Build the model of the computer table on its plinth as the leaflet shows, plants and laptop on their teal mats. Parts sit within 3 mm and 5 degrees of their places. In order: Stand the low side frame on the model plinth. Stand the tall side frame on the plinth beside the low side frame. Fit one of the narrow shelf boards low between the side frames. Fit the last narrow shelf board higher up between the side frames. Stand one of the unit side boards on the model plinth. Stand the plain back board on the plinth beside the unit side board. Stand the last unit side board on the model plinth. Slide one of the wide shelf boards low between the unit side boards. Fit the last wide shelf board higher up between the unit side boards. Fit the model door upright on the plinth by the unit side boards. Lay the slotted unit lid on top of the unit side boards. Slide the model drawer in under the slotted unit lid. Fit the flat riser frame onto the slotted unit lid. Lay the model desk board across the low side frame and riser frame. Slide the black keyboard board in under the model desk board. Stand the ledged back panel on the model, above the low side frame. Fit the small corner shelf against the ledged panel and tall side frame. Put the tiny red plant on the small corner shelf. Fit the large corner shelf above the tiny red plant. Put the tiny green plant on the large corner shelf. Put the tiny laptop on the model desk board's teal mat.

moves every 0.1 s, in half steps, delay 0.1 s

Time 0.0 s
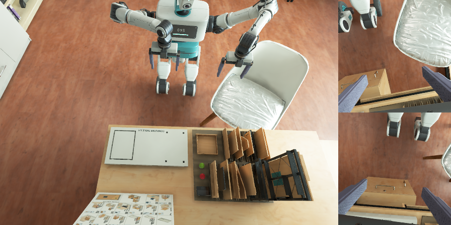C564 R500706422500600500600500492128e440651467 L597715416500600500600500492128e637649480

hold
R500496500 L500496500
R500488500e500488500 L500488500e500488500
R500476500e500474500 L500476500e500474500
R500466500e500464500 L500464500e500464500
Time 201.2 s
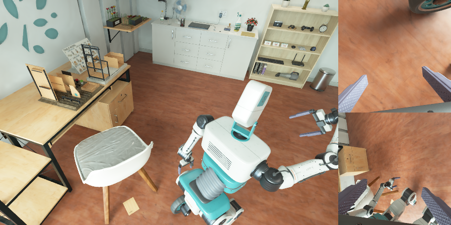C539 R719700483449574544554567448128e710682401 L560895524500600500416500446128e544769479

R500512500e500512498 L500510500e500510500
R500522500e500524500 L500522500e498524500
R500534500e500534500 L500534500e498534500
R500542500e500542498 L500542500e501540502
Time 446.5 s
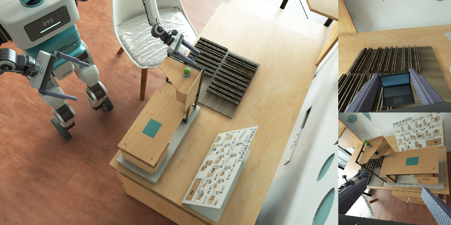C562 R426741411574566514465554424128e312734392 L550827509582550471466501406070e474754588

L388472443498504498500
L388472443500504500500
L390472441500504500500
L397470436500504498500e524520449
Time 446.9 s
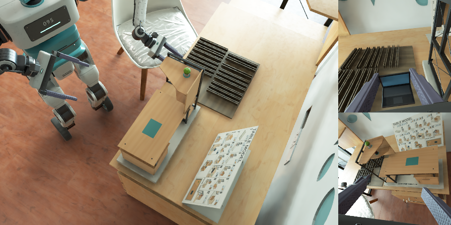C562 R426741411574566514465554424128e312734392 L525820496581549468463501407070e474755587

L405466430e529526431
L421460417498502500500
L434456405498502500500
L446450398498502500500
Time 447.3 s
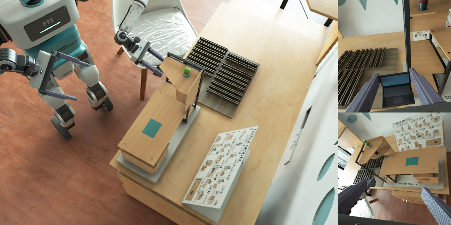C562 R426741411574566513465554424128e312734392 L506812479581548466461500408070e480761572

L452448394498502500500
L457450392498502500500
L461454390498504500500
L475464387e489492389
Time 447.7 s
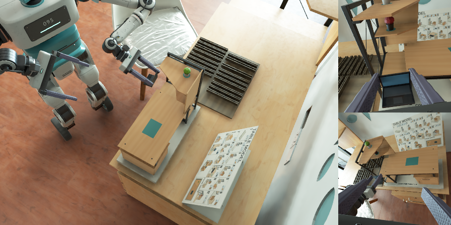C562 R426741411574566513465554424128e312734392 L495801456580548464460499408070e483766546

L489474381500504502500
L503486378500506502500
L513496374500508502500
L519498373500508500500
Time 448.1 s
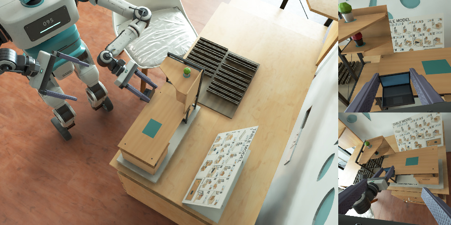C562 R426741411574566513465554424128e312734392 L494796429579549462457499410070e479764522

L519498373500508500500
L519500379500508502500
L519500391500508502500
L516500417500508500500
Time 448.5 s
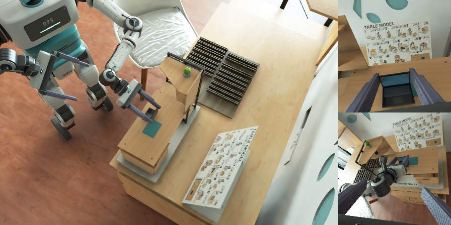C562 R426741410574566513465554424128e312734392 L498796402576550460453500412070e469762503

L510500444
L507500472
hold
hold
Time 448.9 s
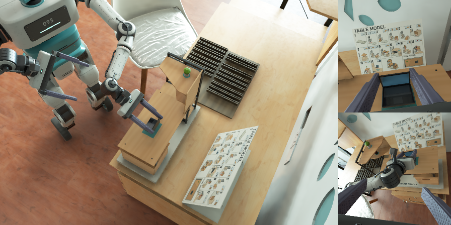C562 R426741411574566513465554424128e312734392 L499796391575550458451500413070e461760494

hold
hold
hold
L502502500
L502502498
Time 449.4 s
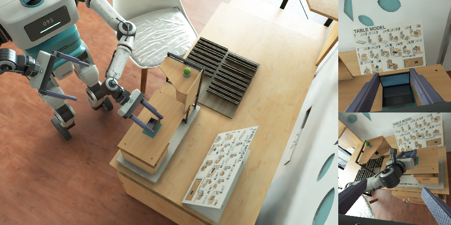C562 R426741411574566514465554424128e312734392 L499796391575550457451500413070e462760494

hold
hold
hold
L500506500
L500512500
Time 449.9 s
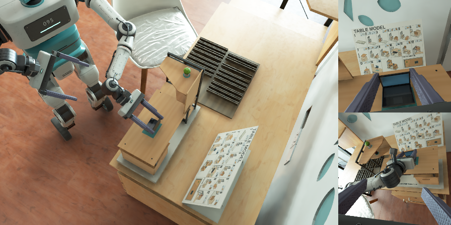C562 R426741411574566514465554424128e312734392 L500796391575550457451500413070e462761494

L500520500
L498522500502500500500
L498520502
L500514502
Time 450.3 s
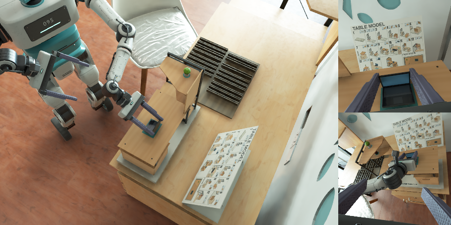C562 R426741411574566513465554424128e312734392 L499801391575551458451501413070e461762494

L502510500
hold
L500502500
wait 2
L500502500500500500515
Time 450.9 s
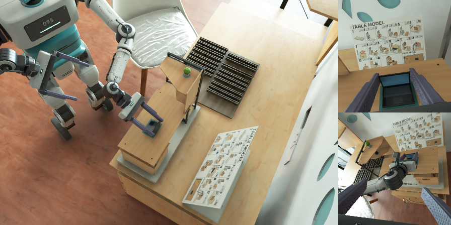C562 R426741411574566514465554424128e312734392 L500802391575550458451501413070e461763494

hold
hold
hold
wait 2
L488490507
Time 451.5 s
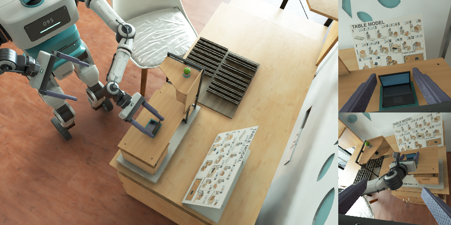C562 R426741411574566514465554424128e312734392 L500803391575551458451501413085e461764494

L463474520
L449464528
L447462530
L447462532
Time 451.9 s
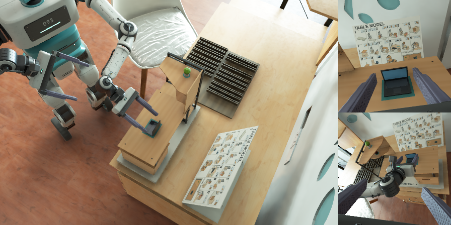C562 R426741411574566514465554424128e312734392 L491797396575550457450501413085e463763496

L445462532
L447462532
L447464530e504482500
L459472524
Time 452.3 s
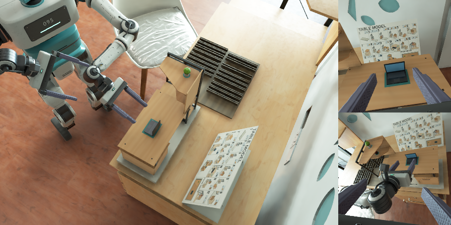C562 R426741411574566514465554424128e312734392 L479789403575550457450500413085e465761497

L480486511
hold
hold
hold
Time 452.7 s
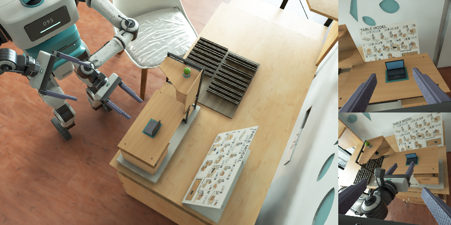C562 R426741411574566514465554424128e312734392 L475786405575550458451501413085e465758497

hold
hold
hold
hold
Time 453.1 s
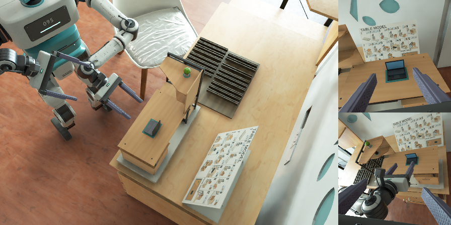C562 R426741411574566514465554424128e312734392 L475786405575550458451501413085e465758497

hold
hold
hold
hold
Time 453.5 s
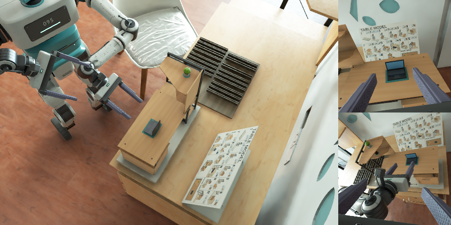C562 R426741411574566514465554424128e312734392 L475786405575550458451501413085e465758497

done
